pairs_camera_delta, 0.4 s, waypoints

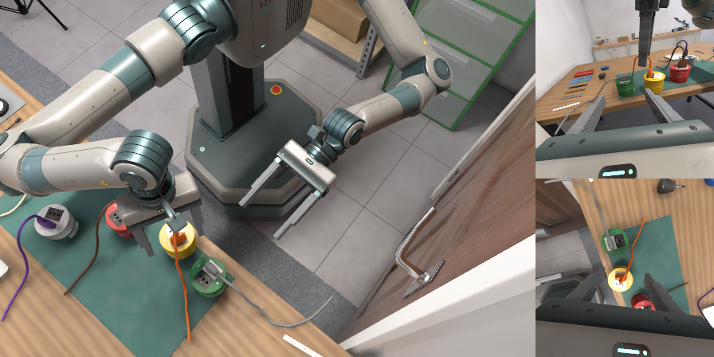R -182 117 838, -1 56 83, -90 35 -24, 90. L -12 82 900, -67 73 -7, -72 -63 30, 90. Camera 1719, 0 -43 -90

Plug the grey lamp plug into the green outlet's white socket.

R: position x=-13 y=-29 z=+46 rotation rx=-9.3 ry=+9.0 rz=+7.4 | L: position x=+1 y=-2 z=+0 rotation rx=+0.0 ry=-0.1 rz=+0.0
